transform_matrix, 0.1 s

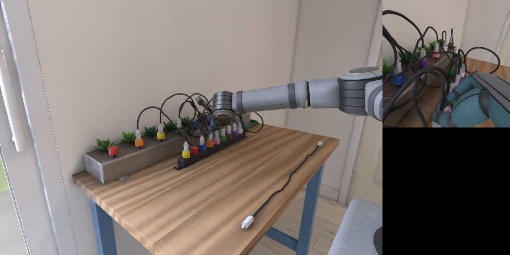R 632 -270 91, 63 -5 -78, 0 -100 6, 0, tips 13 29 104, 14 46 105, 5 37 61. Base. Camera 144 366 354, 65 -70 -30, -73 -68 -1
matrix: 0.781 -0.002 0.625 0.632 0.034 -0.998 -0.045 -0.270 0.624 0.056 -0.779 0.091; gripper: 0.000; thumb: 0.013 0.029 0.104; index: 0.014 0.046 0.105; middle: 0.005 0.037 0.061
base: 0.000 0.000 0.000

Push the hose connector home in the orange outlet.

matrix: 0.781 -0.002 0.625 0.632 0.034 -0.998 -0.045 -0.269 0.624 0.057 -0.779 0.090; thumb: 0.014 0.046 0.099; index: 0.017 0.029 0.099; middle: 0.005 0.037 0.058
